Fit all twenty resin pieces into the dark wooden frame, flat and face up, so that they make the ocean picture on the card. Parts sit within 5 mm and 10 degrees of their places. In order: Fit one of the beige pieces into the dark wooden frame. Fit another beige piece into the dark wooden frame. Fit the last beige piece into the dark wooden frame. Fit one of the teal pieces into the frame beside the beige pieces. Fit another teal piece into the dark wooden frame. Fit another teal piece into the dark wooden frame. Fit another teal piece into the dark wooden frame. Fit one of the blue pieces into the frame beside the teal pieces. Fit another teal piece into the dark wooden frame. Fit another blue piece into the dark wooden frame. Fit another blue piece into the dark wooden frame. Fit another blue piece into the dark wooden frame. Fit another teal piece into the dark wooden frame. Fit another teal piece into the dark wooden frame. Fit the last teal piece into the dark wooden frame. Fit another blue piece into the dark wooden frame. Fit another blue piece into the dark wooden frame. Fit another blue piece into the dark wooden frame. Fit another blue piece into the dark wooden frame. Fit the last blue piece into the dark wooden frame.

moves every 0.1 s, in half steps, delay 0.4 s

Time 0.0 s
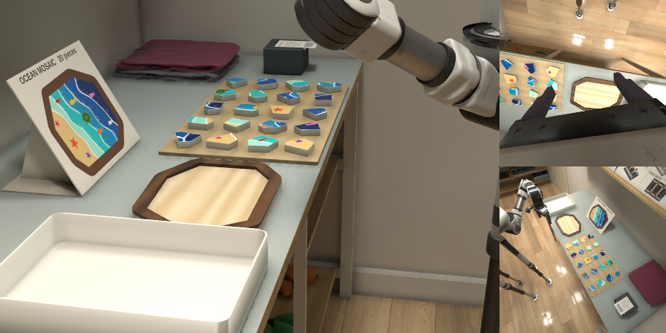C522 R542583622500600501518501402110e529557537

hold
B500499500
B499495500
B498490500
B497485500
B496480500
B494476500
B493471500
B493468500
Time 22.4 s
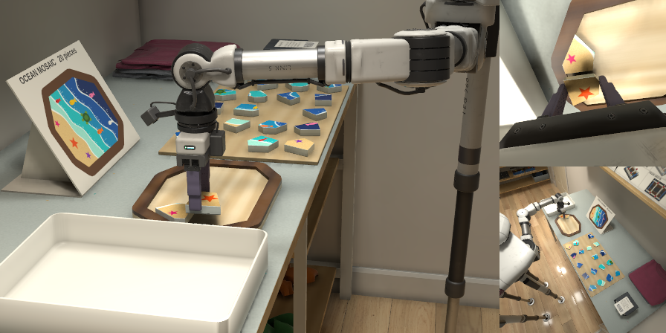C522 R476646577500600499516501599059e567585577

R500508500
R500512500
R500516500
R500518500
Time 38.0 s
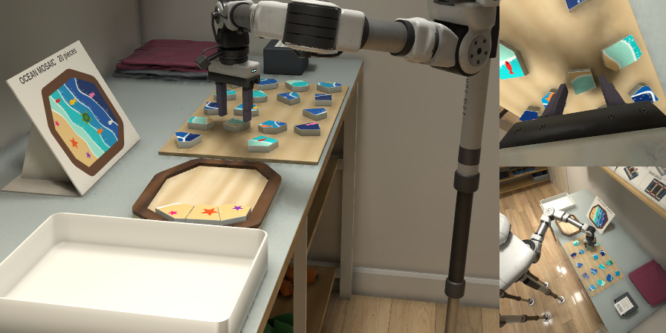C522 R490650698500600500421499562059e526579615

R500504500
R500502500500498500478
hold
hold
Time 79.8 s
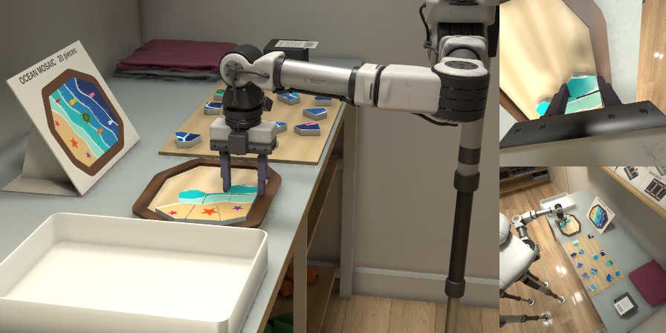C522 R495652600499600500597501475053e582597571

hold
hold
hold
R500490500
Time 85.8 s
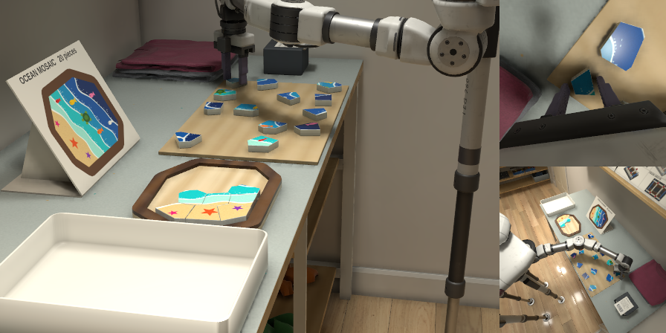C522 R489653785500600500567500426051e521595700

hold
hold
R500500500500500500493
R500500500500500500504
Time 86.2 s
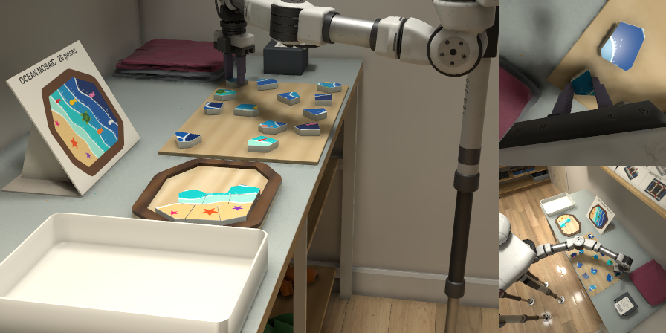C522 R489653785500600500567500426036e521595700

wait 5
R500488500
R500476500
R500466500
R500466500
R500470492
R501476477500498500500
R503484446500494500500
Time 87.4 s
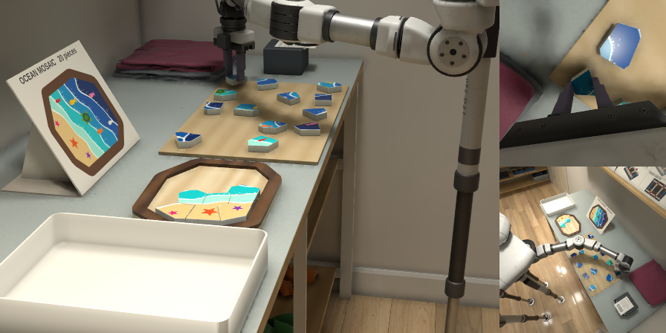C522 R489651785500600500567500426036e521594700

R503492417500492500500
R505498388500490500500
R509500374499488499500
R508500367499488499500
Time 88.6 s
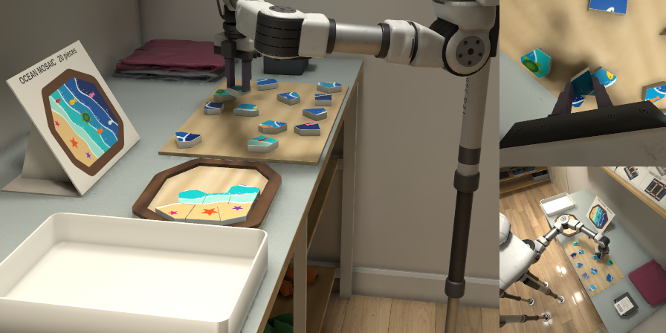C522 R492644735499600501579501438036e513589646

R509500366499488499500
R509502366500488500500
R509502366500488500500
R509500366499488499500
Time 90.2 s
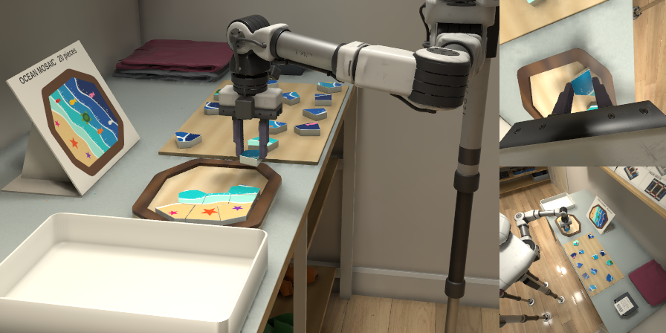C522 R498644622500600501596500471036e574593574

R499506496
hold
hold
hold
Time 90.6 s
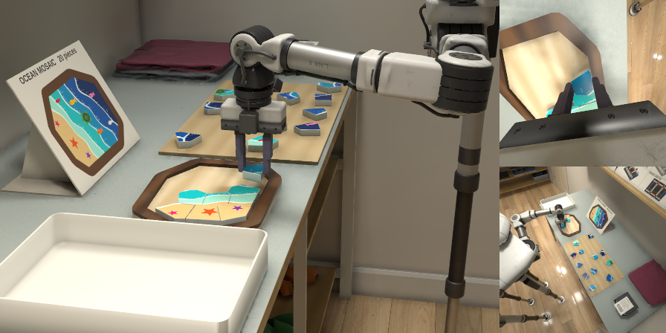C522 R499646609499600501597501475036e582594571

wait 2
R500502500
R500504500
R500508500
R500512500
R500516500499498499500
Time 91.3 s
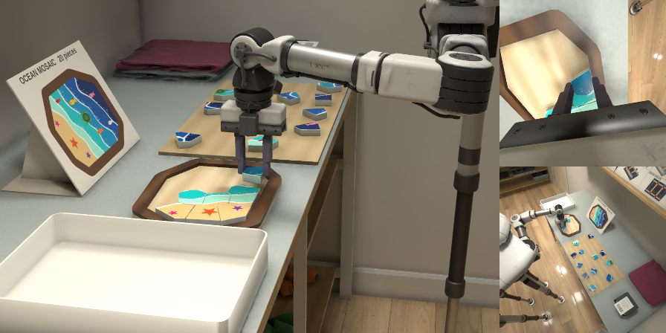C522 R499647609499600500597501475036e583594571

R500518500
R500516500500500500500
R499512499
hold
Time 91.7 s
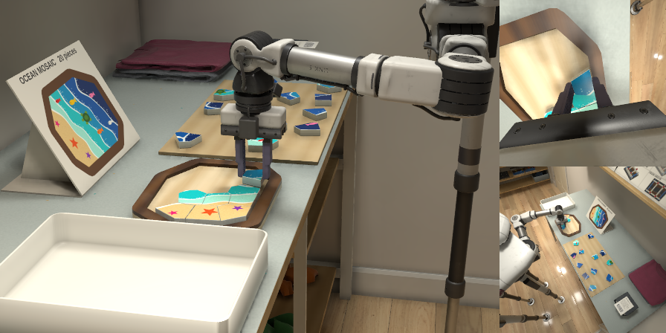C522 R499649609499600500597501475036e583595571

R499502499
R499502499
R499502499500500500510
R500502500500500500506
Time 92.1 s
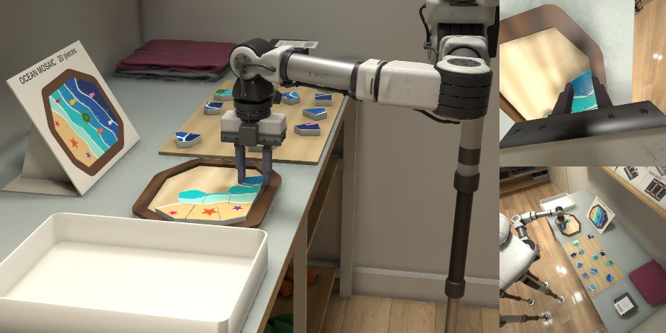C522 R499652609499600500597501475036e582596571

hold
hold
hold
hold
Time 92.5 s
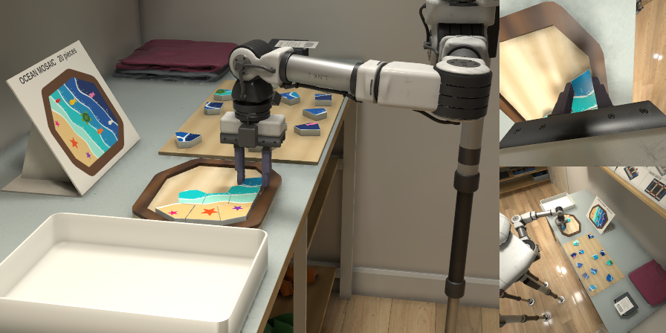C522 R499652609499600500597501475036e582597571

hold
hold
R500488500
R500478500
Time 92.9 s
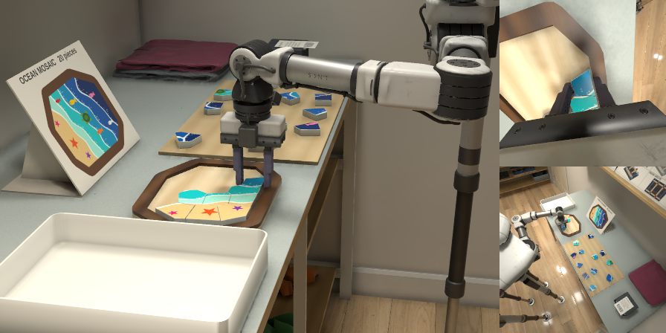C522 R499652609499600500597501475042e582597571

R500470500
R499470501
R500474508500498500500
R499478523500494500524
R493486552500486500500
R490494582500478500500e451496514
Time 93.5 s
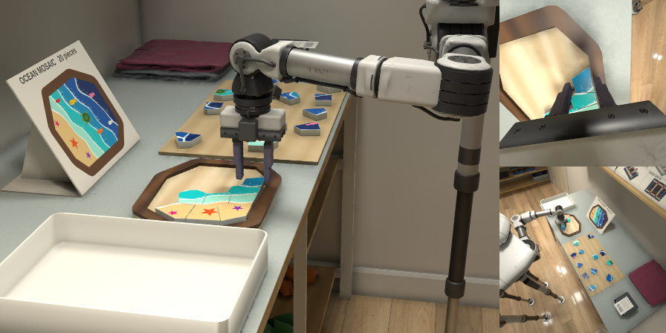C522 R499648609499600500597501475042e582595571

R487498608500472500500
R484500624500468500500
R484500632500466500500
R485500634500466500500
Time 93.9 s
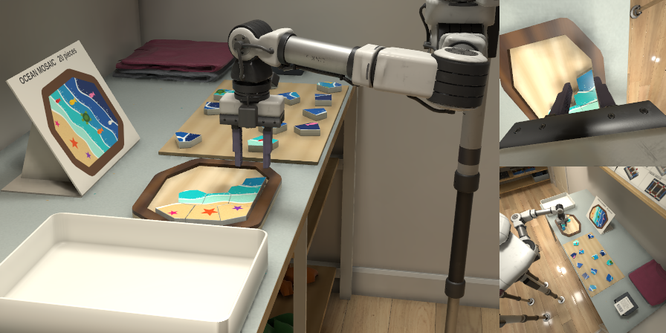C522 R498644614499600500598501480042e580592572

R485500631500466500500
R484500632501466501500
R484500632501466501500e408492571
R484500632501466501500e412496576
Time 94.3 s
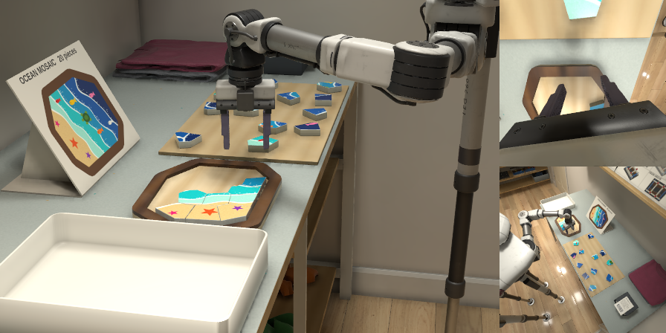C522 R496644638499600500600501502066e564590578

R484500632501466501500
R484500632501466501500
R485498631500466500500
R485500631501466499500
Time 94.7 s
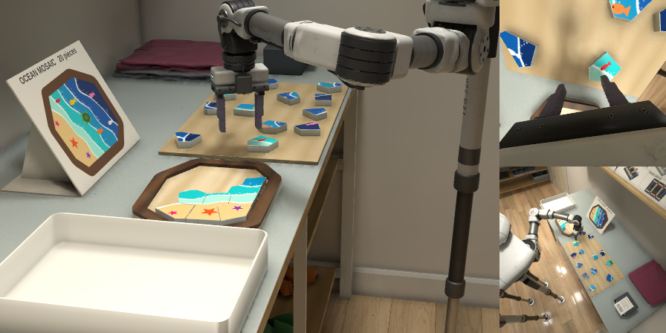C522 R493644663499600499597501523066e544587591

R484500632501466501500
R484500632501466501500
R485498631501466501500
R485498631501466501500
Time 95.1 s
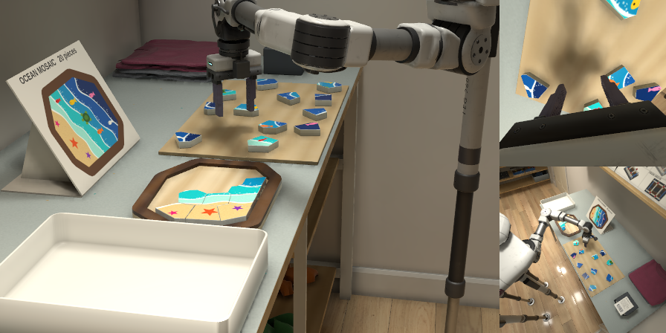C522 R490644693500600499587501549066e527585610

R484500632501466501500e474508627
R485504631501466501500
R486510617501470501500
R487512600501474501500
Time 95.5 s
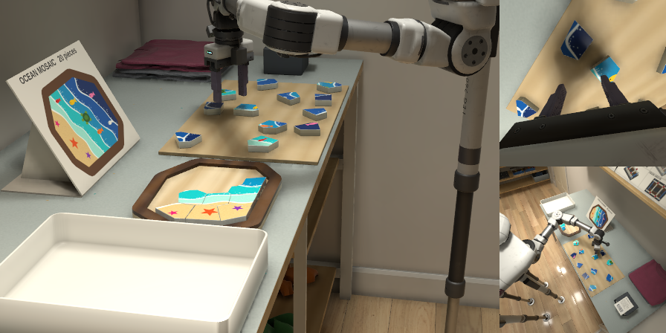C522 R487644721500600499573501569066e517583635

R490516567501482501500
R495518537501490501500
R495516512
R497510503
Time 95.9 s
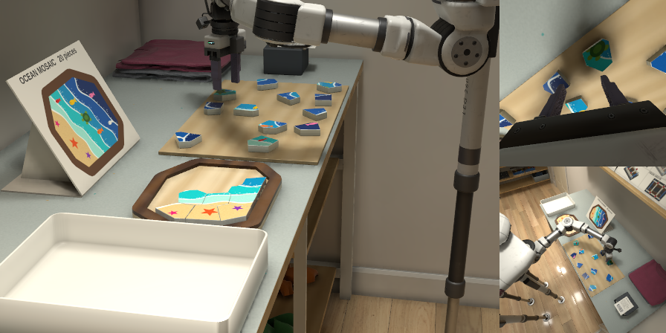C522 R484644747500600499554501584066e513585661

R499506499
hold
hold
hold
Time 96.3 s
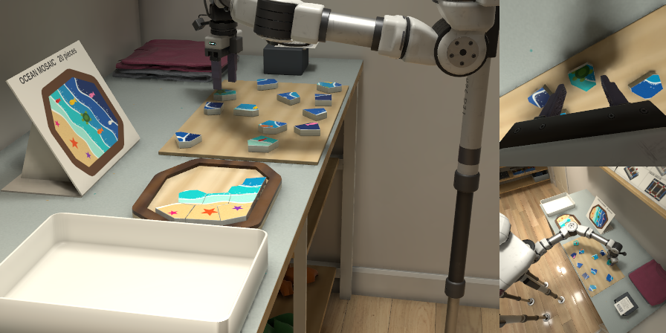C522 R483648757499600500547501588066e513587671

hold
R500504500
R499510499
R499516499
R499516499501500499500
R500514500
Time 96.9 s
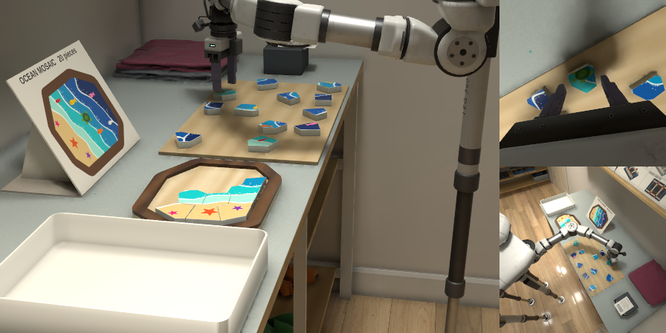C522 R483648757499600500547501588066e513588671

R500510500
R501508501
hold
R500502500
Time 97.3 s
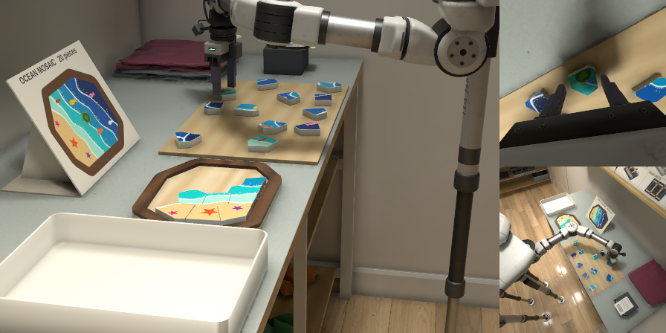C522 R483651757499600500547501588066e513589670

R500500500500500500479
hold
hold
hold
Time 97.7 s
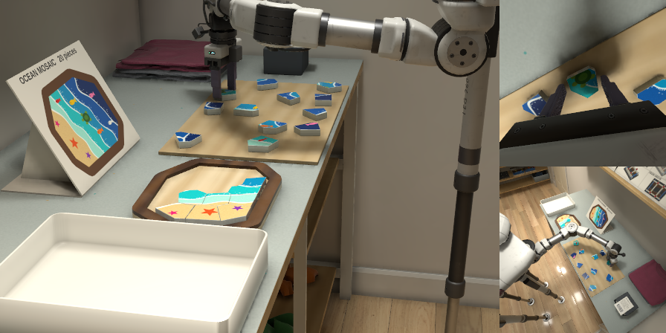C522 R483653757500600501547500588066e513590670

hold
hold
hold
R500500500500500500493
hold
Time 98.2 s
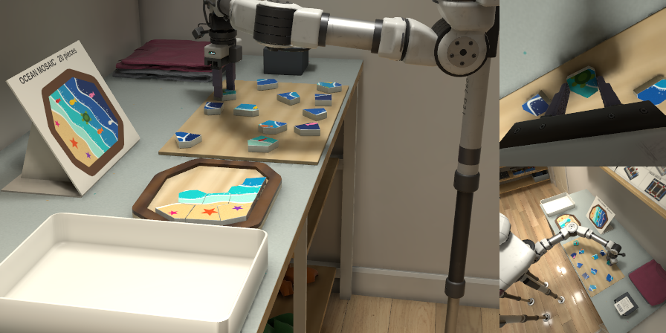C522 R483653757500600501547500588051e513590670

R500500500500500500504
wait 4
R500488500
R500476500
R500468500
R499468499
R499470490
R500476476
R500484446500502500500
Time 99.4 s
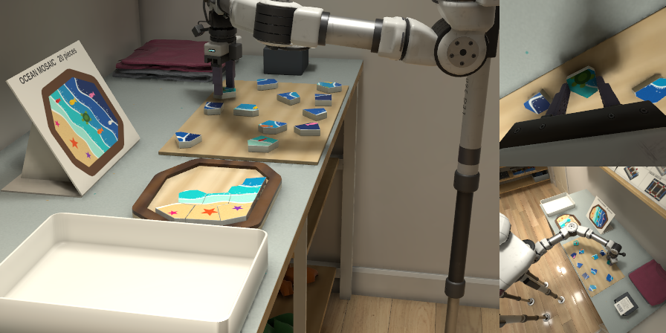C522 R483650757500600501547500588050e513589670

R499492415500504500500
R498496387500506500500
R498500371499508499500
R499500364499508499500
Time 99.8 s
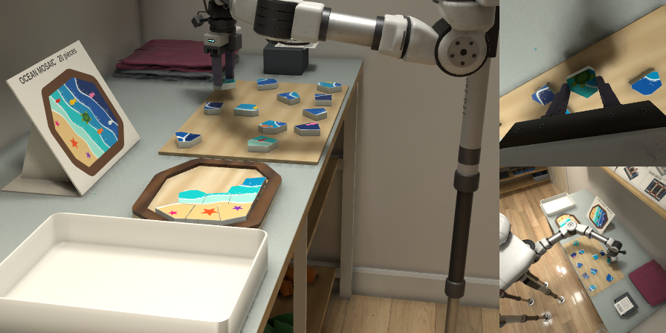C522 R483645755499600501547500588050e513586668

R501500363499506499500
R500500361499506499500
R500500361499508499500e543506386
R498500362499508499500
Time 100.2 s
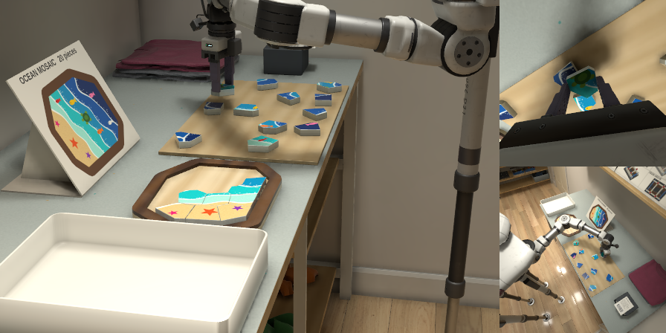C522 R482643733499600501550500586050e514584647

R498500362499506499500
R498500362499506499500
R501500363500506500500
R499500364500508500500
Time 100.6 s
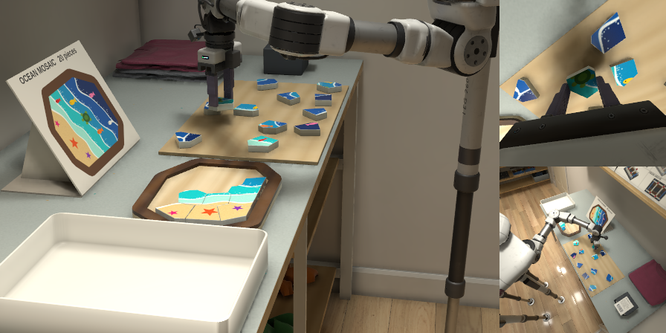C522 R482643708499600501554500584050e521583622

R499500364500508500500
R499500364499506499500
R499500364499506499500
R499500364499506499500
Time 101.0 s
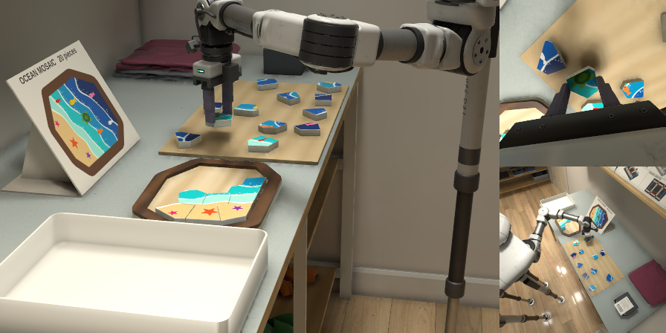C522 R481643680500600500558500581050e534584601

R499500364500506500500
R499500364500506500500
R499500367499508501500
R499504378
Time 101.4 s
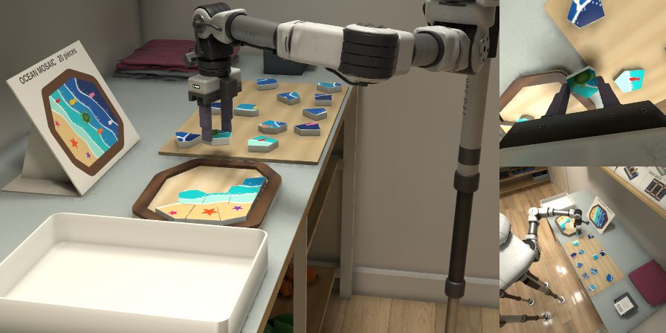C522 R481643648500600501563500578050e549585587

R499506397500504500500
R500508431500504500500
R501510462
R501508486
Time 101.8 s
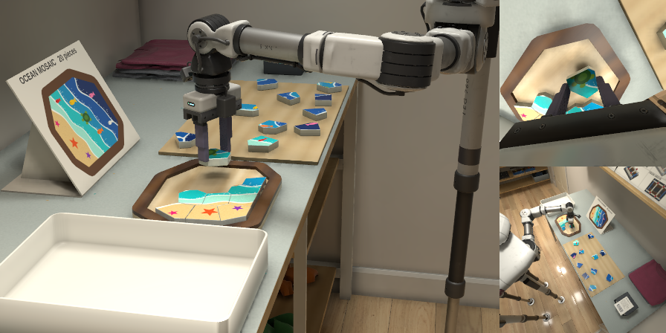C522 R481643620500600501567500575050e563587579

R499506496
hold
hold
hold
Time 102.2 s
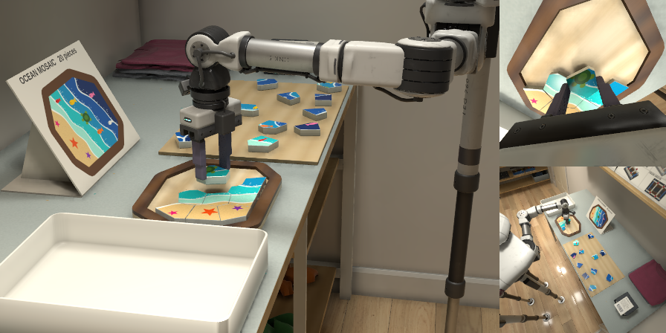C522 R480645605500600501569500573050e568588576

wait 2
R501504499
R501508499
R501512499
R500514500
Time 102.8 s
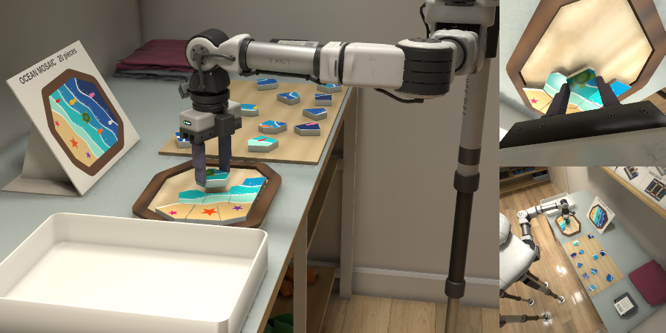C522 R480646604500600500569500573050e568589576

R500514500e499516499
R500512500
R500508497
R503506495
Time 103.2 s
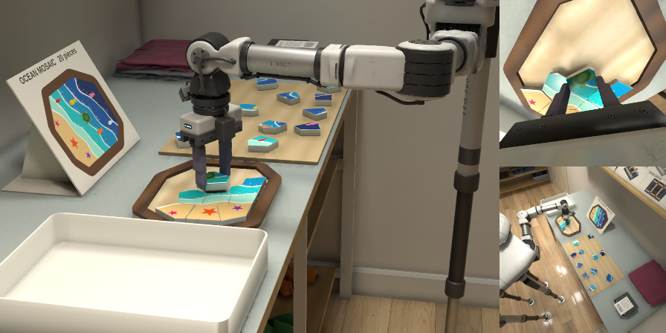C522 R481648603499600500569500573050e568589576

R502502493
R500502494
R500500497
R501500499499500499510
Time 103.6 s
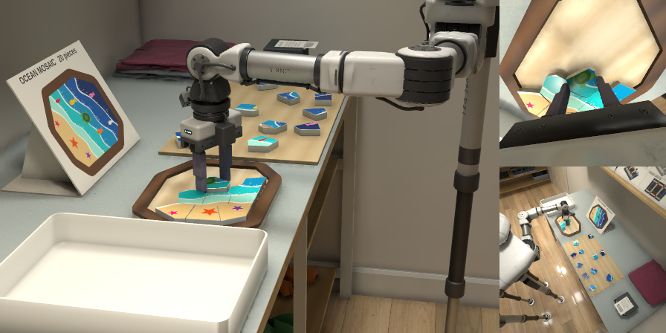C522 R481650603500600500569500573050e568592576

R501500499499500499506
R500500500500500500500
hold
R500500500
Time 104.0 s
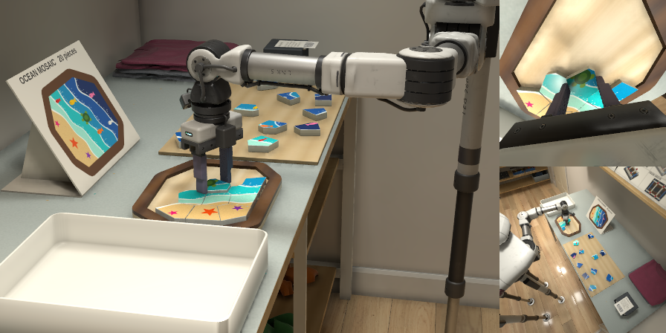C522 R481650602500600500568500573050e569592576

hold
hold
hold
R500488500
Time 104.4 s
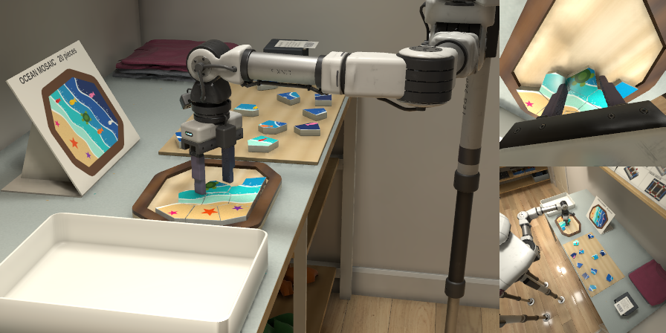C522 R481650602500600500568500573058e569592576

R500474500
R502468509
R507472523500498500508
R514482552500496500500
R522490579500494500500
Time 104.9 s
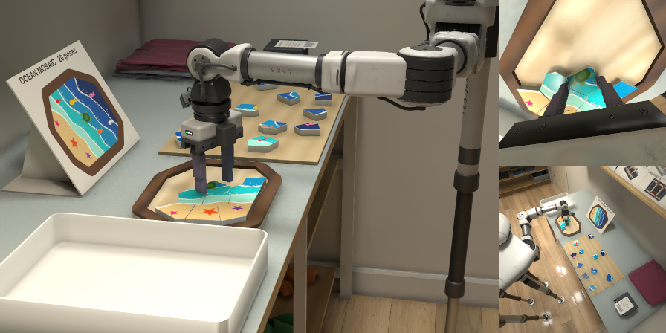C522 R481650602500600500568500573056e569592576

R531498607500494500500
R537500623500492500500
R538500630500492500500
R538500630500492500500
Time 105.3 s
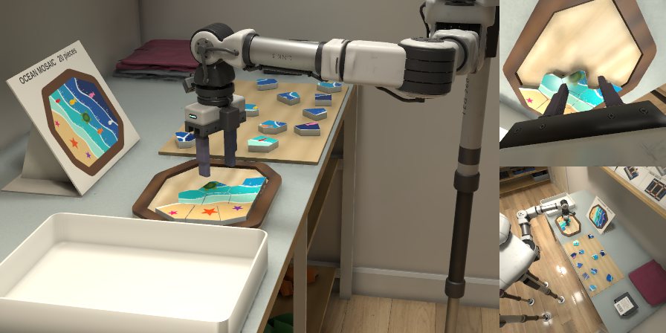C522 R483644609500600500567500574059e569588576

R538500630501490499500
R538500630501490499500
R538500630501492499500
R538500630500492500500e429494550
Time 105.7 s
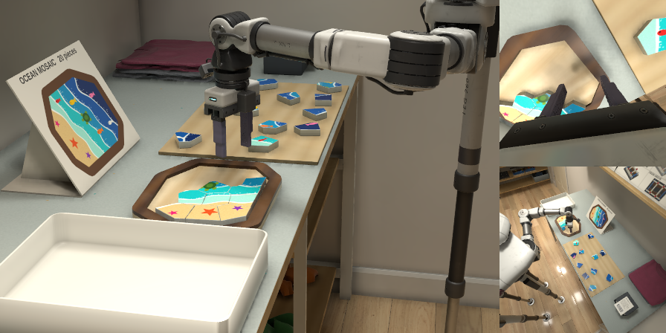C522 R490644631499600500563501577064e564586578

R536502631500492500500
R536504628501492501500
R533508615501492501500
R528512598503494500500
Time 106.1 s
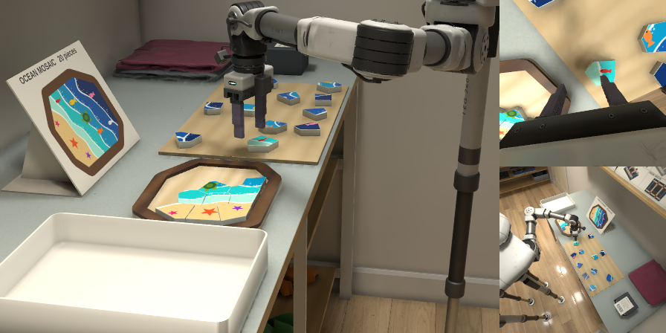C522 R499644661500600500558500582064e553583585

R519518566501496499500
R511520536
R505514514
R501510504
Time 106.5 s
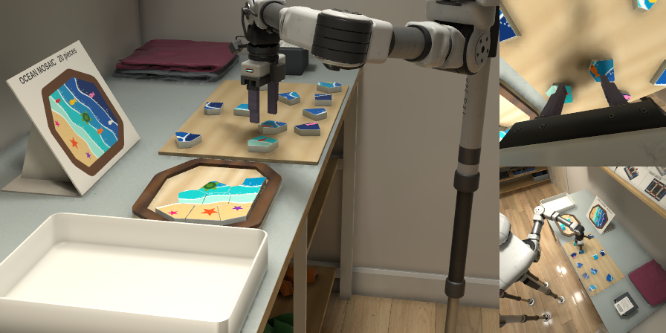C522 R506645686499600500553501585064e538581598

R500506500
hold
hold
hold
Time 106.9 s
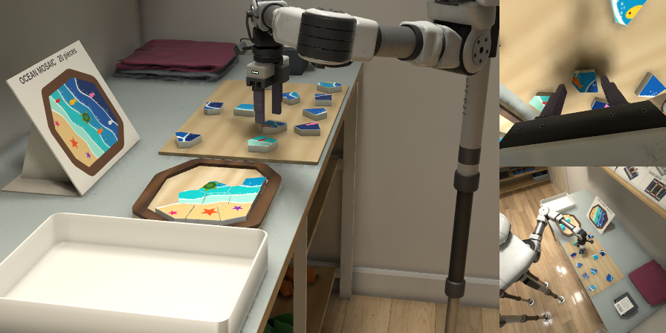C522 R509648694500600500552500586064e532582605

hold
R500504500
R499508501
R500512503
R500514503
R500512500
